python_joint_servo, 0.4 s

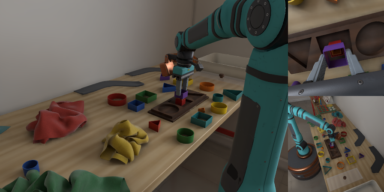R joints 61 -5 114 0 71 -42, 315 -462 71, 0 1 -100, 34 94 1, 43. Camera 161 527 462, 29 -87 -39, -94 -33 3
arm.servo_j([1.071, -0.086, 1.997, 0.006, 1.234, -0.728])
arm.gripper.move(0.043)

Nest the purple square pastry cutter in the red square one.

arm.servo_j([1.069, -0.073, 2.033, 0.006, 1.185, -0.726])
arm.gripper.move(0.041)
